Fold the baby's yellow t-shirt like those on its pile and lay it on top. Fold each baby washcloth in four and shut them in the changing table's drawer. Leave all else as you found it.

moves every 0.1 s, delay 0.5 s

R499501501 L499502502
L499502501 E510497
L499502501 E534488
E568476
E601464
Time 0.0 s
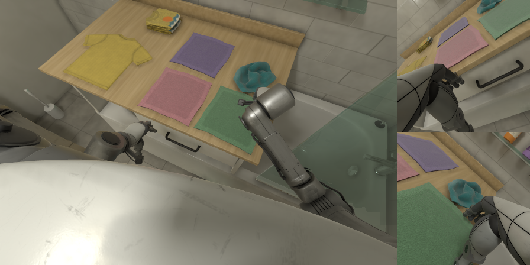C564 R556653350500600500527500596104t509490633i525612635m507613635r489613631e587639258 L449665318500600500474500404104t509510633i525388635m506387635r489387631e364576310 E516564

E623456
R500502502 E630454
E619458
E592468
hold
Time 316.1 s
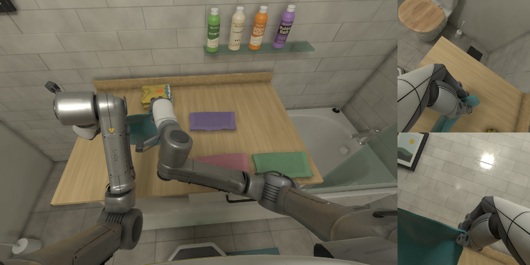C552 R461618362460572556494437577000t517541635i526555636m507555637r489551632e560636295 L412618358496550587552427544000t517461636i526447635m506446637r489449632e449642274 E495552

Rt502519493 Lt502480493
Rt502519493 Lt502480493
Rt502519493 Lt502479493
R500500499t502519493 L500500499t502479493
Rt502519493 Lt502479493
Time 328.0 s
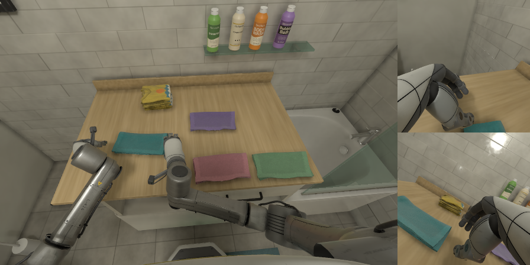C552 R470664353481585548490449586039t514523634i525578636m507578635r489579632e564646276 L393661360509571570599490497039t514477634i525422635m507422635r489421632e401642239 E495552

R488492509496486495500i500501500m500501500r500501500 L500489493496508508500
R487491509496486495500i500501500m500501500r500501500 L500489492496509509500
R486492509496485495500t500499500i500501500m500502500r500502500e501478537 L500489492496510510500
R485493510495484494500i500501500 L500489491495511510500
R485493511495483494500t500499500i500501500 L500489491495511510500
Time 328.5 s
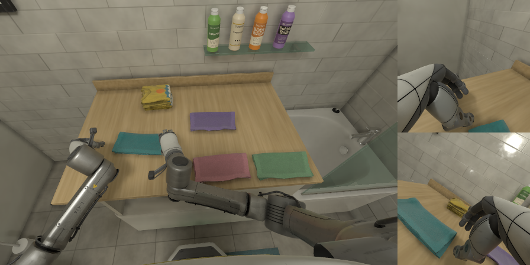C552 R465661356479588542475454585041t514522634i525580636m507580635r489580632e564642284 L392658358508574567599499489039t514477634i525422635m507422635r489421632e395639237 E495552

R485493510495483494500t500498500i500502500m500501500r500501500 L502489491495511510500e478483498
R486494510495483494500 L502488491495511510500e478482499
R485495510494483494500t500498500m500501500r500501500 L502488491495511511500e479481499
R485497510495483494500i500501500m500501500r500501500 L503489491495512511500e479481499
R486498510496484495500t500499500m500501500r500501500 L504489491495514509500e477477498
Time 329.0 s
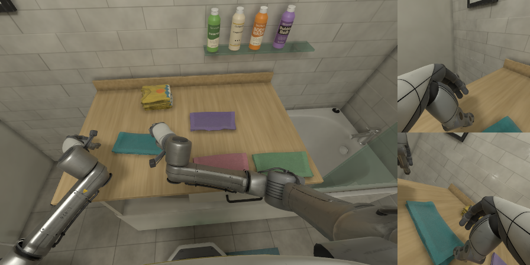C552 R457657361478593529450464578045t514520634i525581636m507582635r489582632e565633300 L391652354506580559595514472040t514477634i525422635m507422635r489421632e386634234 E495552

R486500509497485495500t500499500i500501500m500501500r500502500 L503489491494515507500e474473497
R486499508498487496500i500501500 L503489491493517507500
R486499507498487496500t500499500i500501500m500501500 L503489491493517507500
R487500508498487496500t500499500 L503489491493517506500
R488499508498488497500t500499500i500501500m500501500r500501500 L503490492493517506500
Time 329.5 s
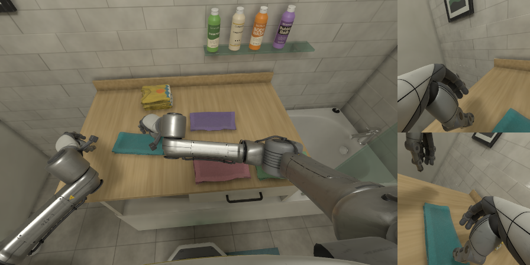C552 R449655365483597515425477562049t513518634i525583636m507583635r489583632e562617318 L392647349501586551584527453040t514477634i525422635m507422635r489421632e376625231 E495552

R488500507499488497500 L503491492494517506500
R489500506499488496500t500499500i500501500m500501500 L503491492494516506500e478461501
R490499506499489496500 L503491492494515505500e479460503
R490499505499489497500t500499500i500501500 L504492492494515505500
R491500505499490497500 L504493492494514505500
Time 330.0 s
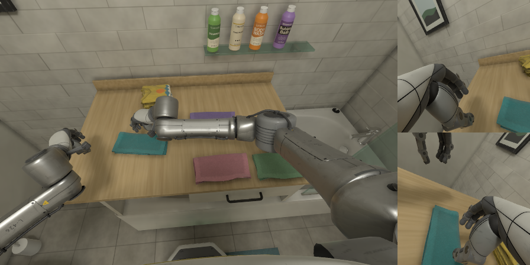C552 R442655370488599507410486542051t513517634i525584636m507585635r489585632e555601329 L393642344502592540563530428040t514477634i525422635m507422635r489421632e364611229 E495552

R491500505499490497500t500499500i500501500m500501500r500501500 L504493493494514505500
R492500504499491496500 L504493493495513505500
R493499503499491497500t500499500 L503494494495512504500
R493499502499492497500 L503495494496511504500
R495499502499493498500 L503495495496510504500
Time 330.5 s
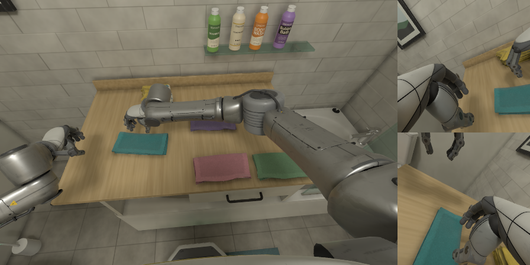C552 R436655373493600503403493523053t513516634i525585636m507586635r489586632e544588334 L395637340502596529537526411040t514477634i525422635m507422635r489421632e354593228 E495552

R497500500500495499500e481492496
L502499498
hold
hold
R502500499
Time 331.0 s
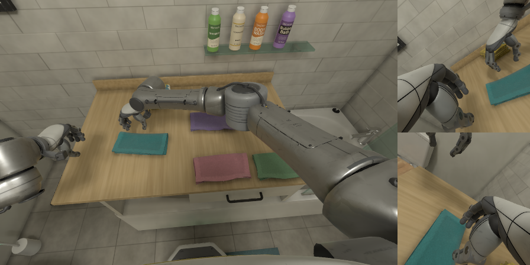C552 R432655376499600500400499507055t513515634i525586636m507586635r489587632e531583332 L396634337500598520514519403040t514477634i525422635m507422635r489421632e349578230 E495552

hold
R501502499 L500503499
R501509498e496508499 L501509499e499503502
R502517498e497516499 L501518499e499511502
R502525498e495522498 L501525499e500520502
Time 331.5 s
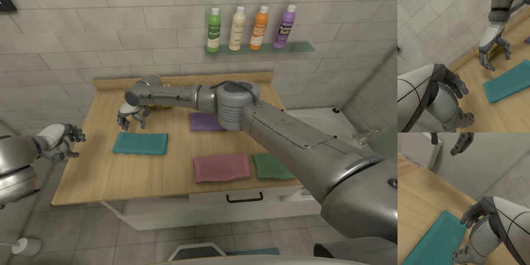C552 R431655376500600500400500502055t513515634i525586636m507586635r489587632e527581331 L396633336498598517509517402040t514477634i525422635m507422635r489421632e349575230 E495552

R502523500e495519498 L501523499e500519501
R501521499e495518499 L501521499e499517501
R501519499e497517500 L501519499e499516502
R501520498e497519500 L502521499e499518502
R502521499e497520499 L502521499e499518502
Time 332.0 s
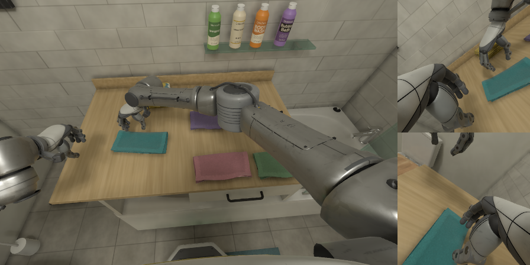C552 R431656376500600500400500502055t513515634i525586636m507586635r489587632e526581331 L396634336499598517509518402040t514477634i525422635m507422635r489421632e349574231 E495552

R502518499e498518500 L501519499e499515502
R501511499e499512502 L501512499e498508502
Le498502502
hold
R502500498
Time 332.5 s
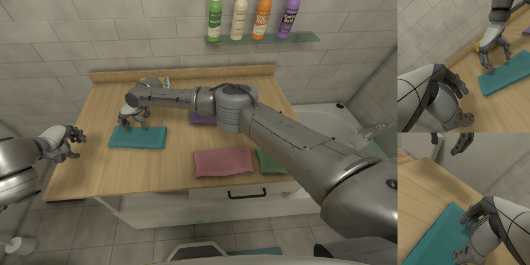C552 R430657376500600500400500502055t513515634i525586636m507586635r489587632e526582331 L396635336499598517509518402040t514477634i525422635m507422635r489421632e349575230 E495552

hold
hold
R501503498
R501507497 L501500499
R501511495
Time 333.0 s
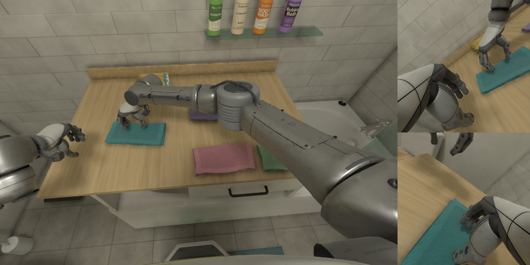C552 R430654376500600500400500502055t513515634i525586636m507586635r489587632e527582331 L396633336498598518509518402040t514477634i525422635m507422635r489421632e349574231 E495552

R501512495
R501513495500501500500
R501512495
R501509496
R501504497500500500500
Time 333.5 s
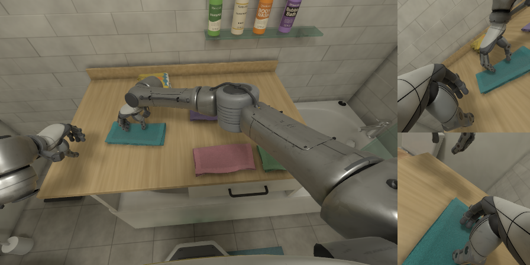C552 R430657376500600500400500502055t513515634i525586636m507586635r489587632e526582331 L396633336499598517509518402040t514477634i525422635m507422635r489421632e349575231 E495552

hold
Ri500501500
Rt500501500i500500499r500499500
Rt500503500i500498500m500499500r500496500
Rt501509499i500495500m500498500r500494500
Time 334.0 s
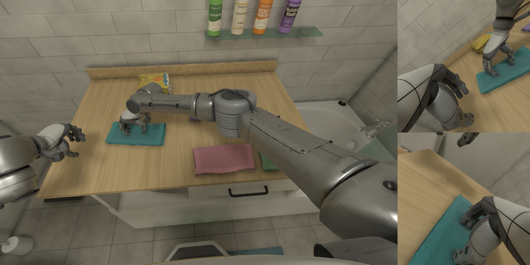C552 R430662374500600500400500503055t513515634i525586636m507586635r489587632e526586329 L396633336498598517509518402040t514477634i525422635m507422635r489421632e348575231 E495552

Rt501514498i500492499m500496499
Rt501515498i499492499m500495499r500496500
Rt500512498i499492499m500495499r500496500
R502501499t500506499m500496500r500496500
Rt499505500i500495500m500495501r500495500
Rt499501500
Rt499502500i500496500m500496500r500496500
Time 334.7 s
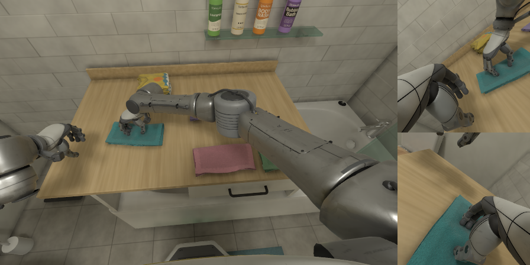C552 R430662374500600500400500503042t514524633i525581635m507583635r489581632e525586329 L396633336499598517509518402040t514477634i525422635m507422635r489421632e348575231 E495552

Rt499501500r500496500
Rt499502500i500497500m500497500
Rt499503500i500497500r500497500
Rt500505499i500496500m500497500
Rt500508498i500495499m500496499r500498500
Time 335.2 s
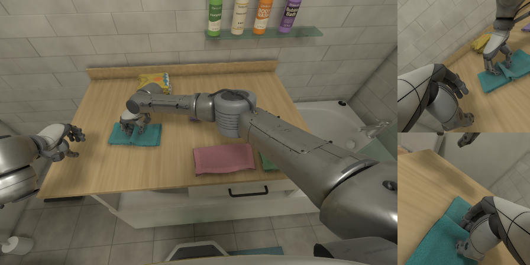C552 R430662374500600500400500503027t516532632i524574634m507577635r489575632e525586329 L396633336499598517509518402040t514477634i525422635m507422635r489421632e349575231 E495552

Rt500508498i500494499m500496499r500498500
Rt500507499m500496500r500498500
Rt499505499i500496499m500497500r500498500
Rt500505499i500496499m500497500r500497500
Rt500506498i500496499m500496499
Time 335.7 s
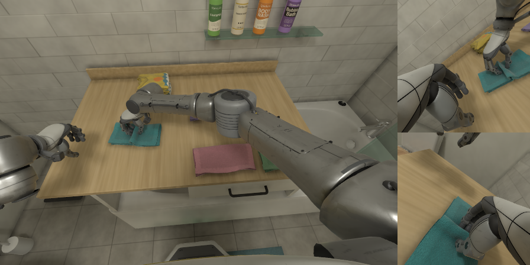C552 R430662374500600500400500503021t516535632i524570635m507573635r489570632e525586329 L396633336499598517509518402040t514477634i525422635m507422635r489421632e349575231 E495552

Rt500506498r500498500
Rt500506499i499496500r500498500
Rt500505499
Rt500506499m500497500
Rt500507498i500495499m500496500r500498499
Rt500507498r500497499
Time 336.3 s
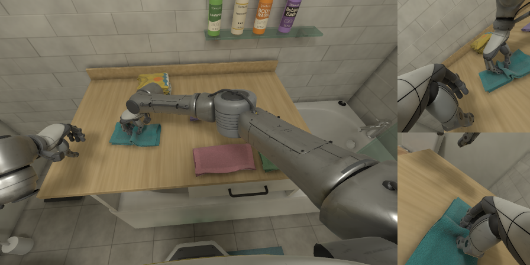C552 R430662374500600500400500503011t517540632i525565634m507569634r489566632e525586329 L396633336499598517509518402040t514477634i525422635m507422635r489421632e348575231 E495552

Rt500508497i500494498m500496499
Rt500508497r500497500
Rt500508497m500496499
Rt500508498
Rt500508498
Rt500509498
Rt500509497
R502500499t500509497i499495499
R502494499t500509497m499496499r500498500
R502486499t500509497
R501480499t500509497i499494498
R502477499t500509497m500497499
R502476498t500509497e505483508
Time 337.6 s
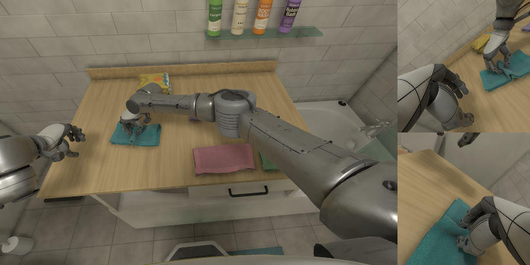C552 R430662374500600500400500503008t517541633i525563634m507566635r489562632e525586329 L396633336499598517509518402040t514477634i525422635m507422635r489421632e348575231 E495552

R502474498t500510497e506480508
R502473497500501500500t500510497m500497499
R503473497500502500500t500510497
R505473496500503500500t500510497i500494498r500499500
R506472496500503500500t500510497m500496499
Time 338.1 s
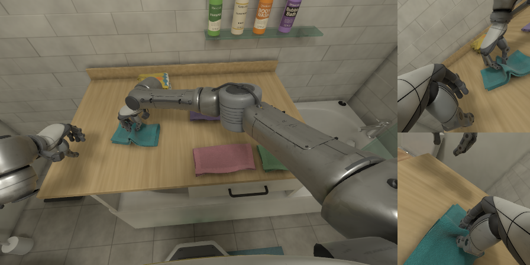C552 R430655374500600500400500503007t517541633i524563635m506565635r489561632e529582332 L396633336499598517509517402040t514477634i525422635m507422635r489421632e349575231 E495552

R507473495499503500500t500510497i499493498
R508475494499503500500t501510497r500499499
R508477494500503500500t501511496r500498499e511482506
R507478494500502500500t501511496i499493498m500496498e509481505
R507481495500502500500t501511496
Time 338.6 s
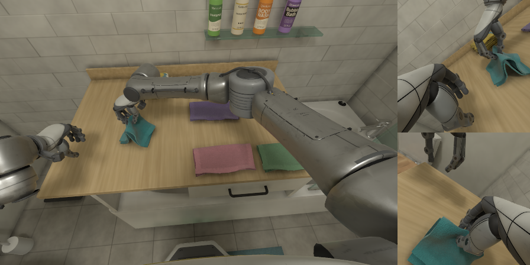C552 R431641373500600500400500506007t517541633i524563635m506565635r489561632e535574336 L396633336499598517509517402040t514477634i525422635m507422635r489421632e349575231 E495552

R507484495500502500500t501511497
R505491496t501511497
Rt501511497
R501500499t501511496i499492498m500495499
Rt501512496r500499500
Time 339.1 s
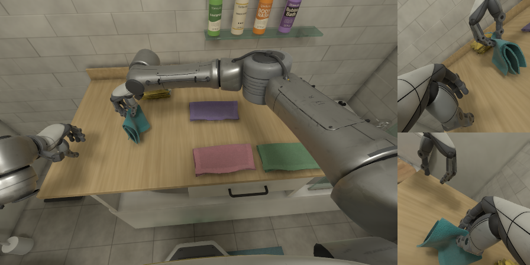C552 R434628371500600500401500510006t517541633i524563635m506564635r489559631e542566340 L396633336499598517509518402040t514477634i525422635m507422635r489421632e348575231 E495552

Rt501512496
Rt501513496i499492497r500498500
Rt501513496m500495498
Rt501513496i499492497
Rt501513495
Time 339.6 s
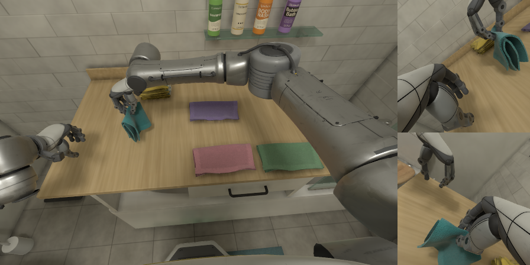C552 R436624370500600500401500512006t517541634i524563635m507564635r489559631e544563341 L396633336499598517509517402040t514477634i525422635m507422635r489421632e348575231 E495552

Rt501513495i499491497
Rt501513495
Rt501513496
Rt501513496
Rt501513496
